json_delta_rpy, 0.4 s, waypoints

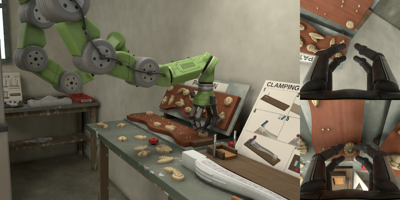R 637 -136 66, 0 0 -100, 100 2 0, 29, tips 19 -22 146, 18 22 146, -18 22 146, -18 -23 146. L 586 300 205, 59 12 -80, -37 92 -13, 19, tips 19 18 147, 18 -18 147, -18 -18 147, -18 17 147. Base. Camera -113 -1001 371, 49 85 -17, 87 -50 2

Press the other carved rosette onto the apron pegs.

{"right": {"position": {"x": -0.1, "y": 2.9, "z": 8.3}, "rotation": {"roll": 4.2, "pitch": 0.4, "yaw": 0.0}, "grip": 0.15, "thumb": {"thumb_x": 0.0, "thumb_y": 5.9, "thumb_z": 0.0}, "index": {"index_x": 0.0, "index_y": -5.5, "index_z": 0.0}, "middle": {"middle_x": 0.0, "middle_y": -5.5, "middle_z": 0.0}, "ring": {"ring_x": 0.0, "ring_y": 5.6, "ring_z": 0.0}}, "left": {"position": {"x": 0.2, "y": -0.1, "z": -0.1}, "rotation": {"roll": 0.2, "pitch": -0.2, "yaw": 0.0}, "grip": 0.16, "thumb": {"thumb_x": 0.3, "thumb_y": 0.7, "thumb_z": 0.4}, "index": {"index_x": 0.0, "index_y": 0.3, "index_z": -0.1}, "middle": {"middle_x": 0.0, "middle_y": 0.4, "middle_z": -0.1}, "ring": {"ring_x": 0.0, "ring_y": -0.4, "ring_z": -0.1}}, "base": {"forward": 0.3, "left": 0.3, "turn_left": 0.0}}
